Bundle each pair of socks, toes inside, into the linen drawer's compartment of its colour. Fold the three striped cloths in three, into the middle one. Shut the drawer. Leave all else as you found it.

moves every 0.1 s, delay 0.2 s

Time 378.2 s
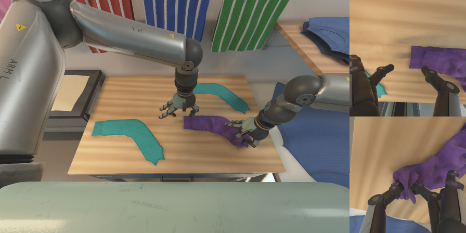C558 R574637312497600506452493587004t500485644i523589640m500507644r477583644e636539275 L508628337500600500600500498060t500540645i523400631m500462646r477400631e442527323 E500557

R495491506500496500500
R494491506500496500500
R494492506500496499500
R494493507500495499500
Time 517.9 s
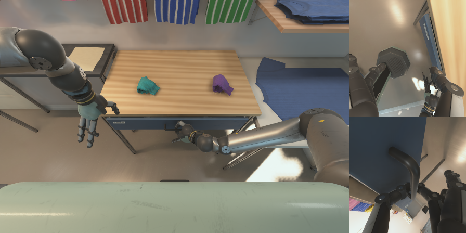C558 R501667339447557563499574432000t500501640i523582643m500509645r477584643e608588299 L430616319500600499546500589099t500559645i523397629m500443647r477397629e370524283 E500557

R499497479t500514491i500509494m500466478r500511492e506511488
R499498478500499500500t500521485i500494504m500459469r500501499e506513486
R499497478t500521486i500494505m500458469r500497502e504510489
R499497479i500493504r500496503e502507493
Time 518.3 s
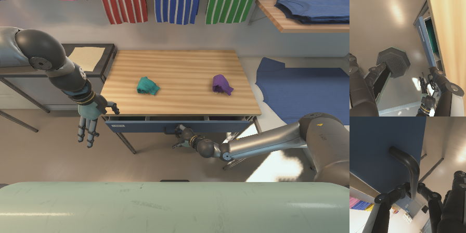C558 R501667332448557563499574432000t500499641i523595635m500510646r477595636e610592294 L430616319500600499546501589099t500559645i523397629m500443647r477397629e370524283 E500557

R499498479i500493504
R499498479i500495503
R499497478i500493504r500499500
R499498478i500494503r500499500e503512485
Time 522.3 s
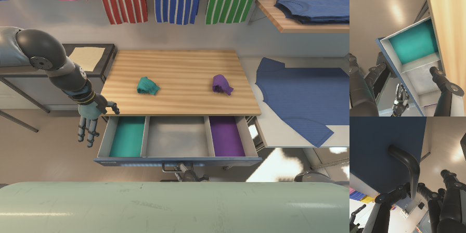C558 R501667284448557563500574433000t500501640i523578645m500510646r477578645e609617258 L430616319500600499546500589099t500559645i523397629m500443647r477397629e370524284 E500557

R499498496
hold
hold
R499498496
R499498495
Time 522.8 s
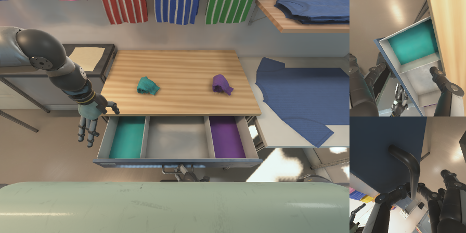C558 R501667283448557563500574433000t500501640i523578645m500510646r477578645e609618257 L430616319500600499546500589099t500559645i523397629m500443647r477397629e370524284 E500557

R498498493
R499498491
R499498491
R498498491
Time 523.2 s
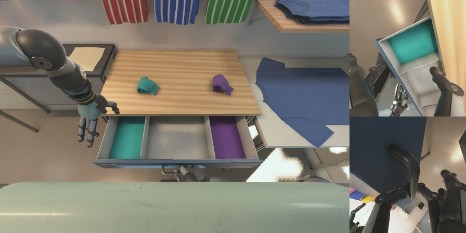C558 R501667282448557563500574433000t500501640i523578645m500510646r477578645e609618256 L430616319500600499546501589099t500559645i523397629m500443647r477397629e370524284 E500557

R498498491
R499498490e502501491
R499498490e503501488
R499498491e503501488
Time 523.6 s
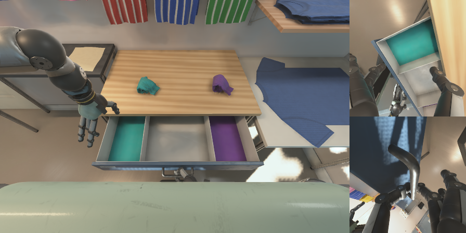C558 R501667279448557563500574433000t500501640i523578645m500510646r477578645e609619253 L430616319500600499546500589099t500559645i523397629m500443647r477397629e370524284 E500557

R499498491e501501491
R498499491e500502494
R498499491
R499498492
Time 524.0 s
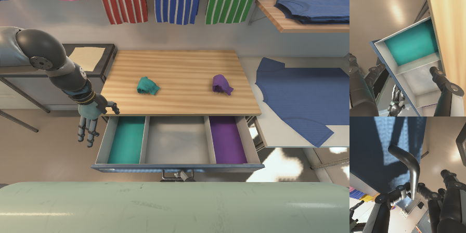C558 R501667277448557563500574433000t500501640i523578645m500510646r477578645e609619249 L430616319500600499546500589099t500559645i523397629m500443647r477397629e370524284 E500557

R499498491
R499499491
R499498493
R499498494
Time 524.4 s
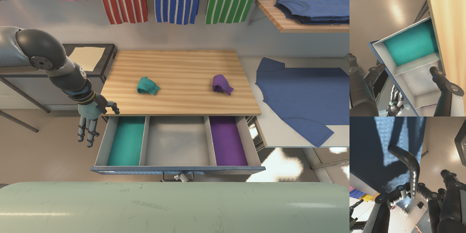C558 R501667274448557563500574433000t500501640i523578645m500510646r477578645e609620247 L430616319500600499546500589099t500559645i523397629m500443647r477397629e370524284 E500557

hold
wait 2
Rt500505497i500511494m500476487r500511495
Rt500492503i500517491m500499500r500514492
Rt500488504m500503500r500517490
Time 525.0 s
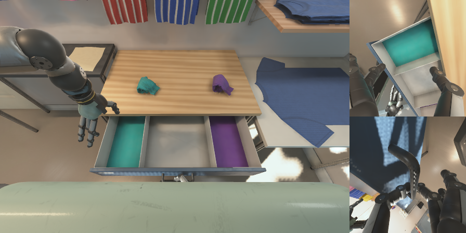C558 R501667273448557563500574433000t500501640i523578645m500510646r477578645e609620247 L430616319500600499546500589099t500559645i523397629m500443647r477397629e370524284 E500557

Rt500485504i500513491m500506500r500513491
Rt500485503i500509492m500510499r500510493
Rt500485502i500508494m500513499r500507494
Rt500486501m500515499r500505496
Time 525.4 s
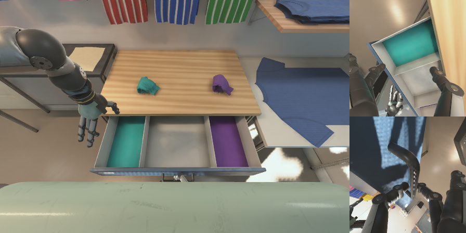C557 R501667273447557563500574433008t500489644i523596635m500515647r477596634e609620247 L430616319500600500546500589099t500559645i523397629m500443647r477397629e371524284 E500557

Rt500489500m500508500
Rt500489500m500502500
Rt500489500
Rt500489501m500498500
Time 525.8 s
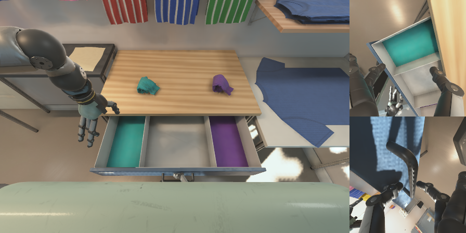C557 R501667273447557563500574432030t500480644i523602629m500528646r477603629e609620247 L430616319500600500546500589099t500559645i523397629m500443647r477397629e371524284 E500557

R501500501500500501500t500490501
Rt500491501
hold
Rt500493502
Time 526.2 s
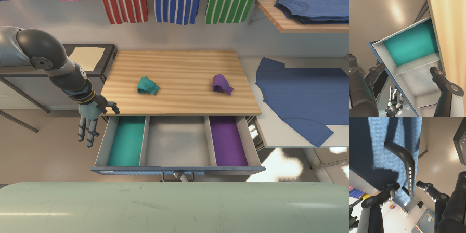C557 R501667273447557562499573432036t500473644i523602629m500526646r477603629e609620247 L430616319500600499546500589099t500559645i523397629m500443647r477397629e371524284 E500557

hold
Rt500495502
hold
Rt500498501
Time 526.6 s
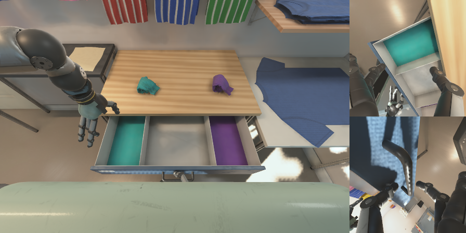C557 R501667273447557562499573432039t500469645i523602629m500526646r477603629e609620247 L430616319500600500546500589099t500559645i523397629m500443647r477397629e371524284 E500557

Rt500498501
R502498500t500499501
R504495497e504498494
R506492495t500499501e506496488
R506491493t500501500e507495486
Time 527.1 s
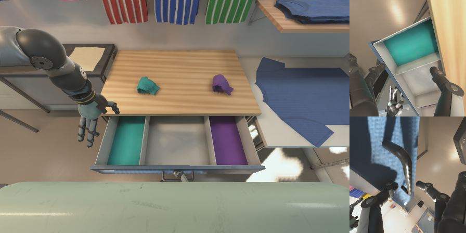C557 R501666272447557563499574432039t500470646i523602629m500526646r477603629e610619246 L430616319500600499546500589099t500559645i523397629m500443647r477397629e371524284 E500557

R506491492t500503499e507495489
R507492492
R505494495t500503499
R502497497
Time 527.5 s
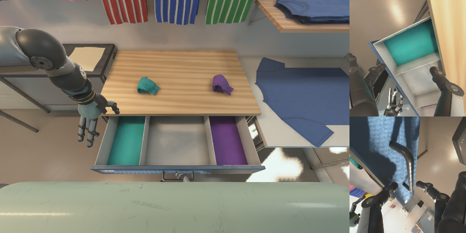C557 R504663270447557562499573432038t500470646i523602629m500526646r477603629e613617241 L430616319500600500546500589099t500559645i523397629m500443647r477397629e371524284 E500557

hold
hold
hold
R500498499 L500497499
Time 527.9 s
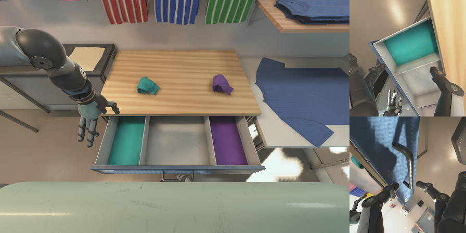C557 R505662269447557563499574432036t500472645i523602629m500526646r477603629e613617241 L430616319500600499546500589099t500559645i523397629m500443647r477397629e371524284 E500557

R500491499e500491500 L500490499e500492500
R500482500e500482500 L501482499e500483501
R501477499e500478500 L501477499e500478501
R501475499e500479499 L501474499e500477499
R500477499e500480499 L501476499e500479499
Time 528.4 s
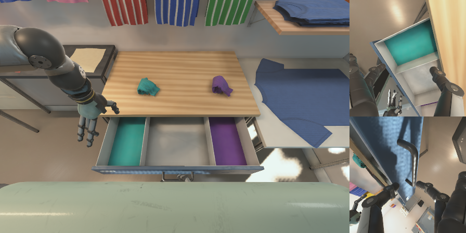C557 R504661269447557563499574432036t500472645i523602629m500526646r477603629e614616240 L430615319500600499546500589099t500559645i523397629m500443647r477397629e371522284 E500557

R500481499e499480501 L500481499e500481501
R500488499e499482502 L500488499e500484502
hold
hold
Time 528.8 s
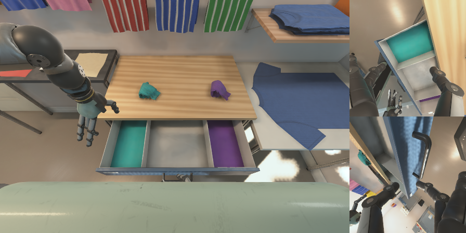C557 R505661269447557563499574432036t500472645i523602629m500526646r477603629e613616240 L430615319500600500546500589099t500559645i523397629m500443647r477397629e370523284 E500557

R501499500
hold
hold
R500498499501500500500 Lt500502500m500497500
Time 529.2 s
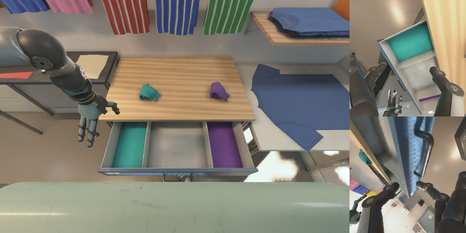C557 R505662269447557563499574432036t500472645i523602629m500526646r477603629e614617240 L430616319500600499546501589099t500559645i523397629m500443647r477397629e371524284 E500557

R499496500502500500500 Lt500506500m500494500
R497493502503499500500 Lt500509500m500491500
R495490504505499501500e499501494 Lt500511500m500489500
R493487506507499501500e500500490 Lt500509501m500489500
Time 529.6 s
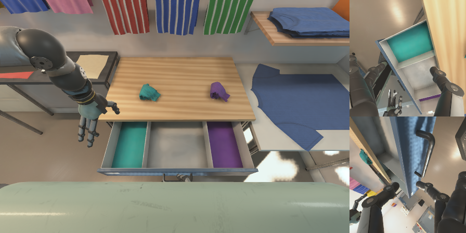C557 R504661269447556563500575434036t500472645i523602629m500526646r477603629e613617240 L430616319500600499546500589106t500562645i523397629m500439647r477397629e371524284 E500557

R493485507508498501500e499500494 Lt500505501
R495482511509498501500e500501501 Lt500505500
R497482515508499501500e500501506
R500482520505501500500
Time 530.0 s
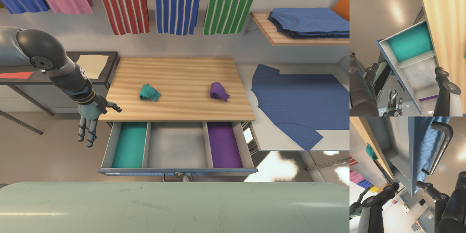C557 R501655272445549567500581442036t500472645i523602629m500526646r477603629e613618238 L430616319500600500546500589126t500572646i523397629m500426647r477397629e371524284 E500557

R502482524501503498500
R502485522499503498500
R502489518499502499500e497502513
R503491516500502499500e494503526
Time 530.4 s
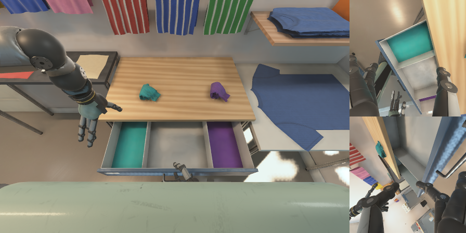C557 R501648280446545571500584446036t500472645i523602629m500526646r477603629e612618240 L430616319500600499546500589126t500576645i523397629m500426647r477397629e370524284 E500557

R503492516500502499500e486504550
R505491523499502498500e485500555
R507488532499503497500t500499500m500501500e493495541
R508487536498504497500t500498500m500503500e500493522
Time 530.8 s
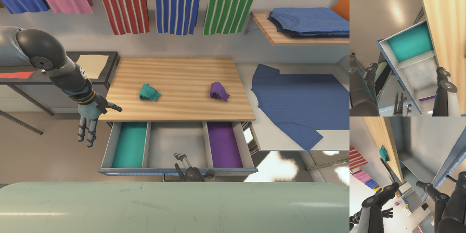C557 R502643290449547572500584445036t500472645i523602629m500526646r477603629e607619258 L430616319500600500546500589126t500576645i523397629m500426647r477397629e370524284 E500557

R509488537498504498500t500499500m500501500e505492510
R510490537499504497500t500496500m500504500e508493504
R511491536498504497500t500499500m500501500e507493503
R511493536495505497500t500496500m500504500e506490512
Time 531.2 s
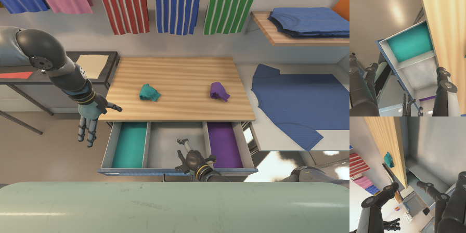C558 R506638306455551573500582443039t500471645i523602629m500528646r477603629e609616264 L430616319500600500546500589126t500576645i523397629m500426647r477397629e371524284 E500557

R511494536493506496500t500499500m500501500e505484527
R509495528493504496500t500496500m500504500e506480526
R507496515496502498500t500493500m500506500e509483515
R505498506498502499500e508488509 L501499499
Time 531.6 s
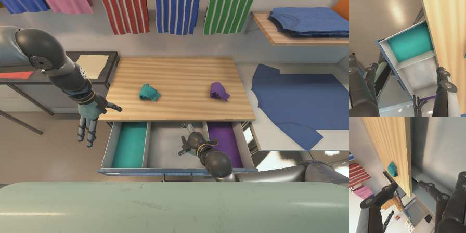C558 R511636322463559572500578437044t500468645i523602629m500530646r477603629e611610272 L430616319500600500546500589126t500576645i523397629m500426647r477397629e371524284 E500557

R502497504e509488506 L501499499500499500500
R502497505498501499500e512485504
R501498505e512487501
R499497505499500500500e511493493 L501499500
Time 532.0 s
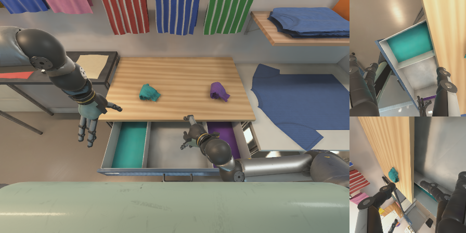C557 R512635326466562571500575434055t500462645i523602629m500536646r477603629e615604275 L430616319500600499546501589126t500576645i523397629m500426647r477397629e371524284 E500557

R500498503498500500500e510499485 L501499500
R501498502e505506481 L501499499501499500500
R497497502e493521476 L501499499
R501500503498501499500e484531470
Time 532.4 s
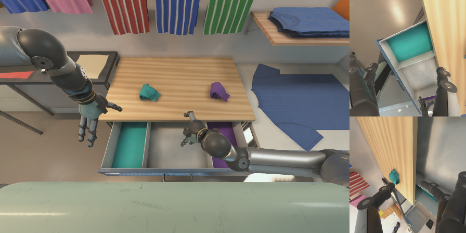C558 R513634329468564570500573432056t500462645i523602629m500536646r477603629e619603270 L430616319500600499545501589126t500576645i523397629m500426647r477397629e371524284 E500557

R509503503498502498500e488520480 L500499500
Re498501500
Re504488515
R500501499e505483520
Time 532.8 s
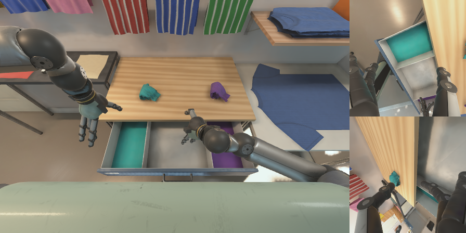C557 R515634331470566569500572430056t500462645i523602629m500536646r477603629e616610264 L431616320500600500545500589126t500576645i523397629m500426647r477397629e371524284 E500557

Re505482521
Re504482521
Re503482521
Re502481520
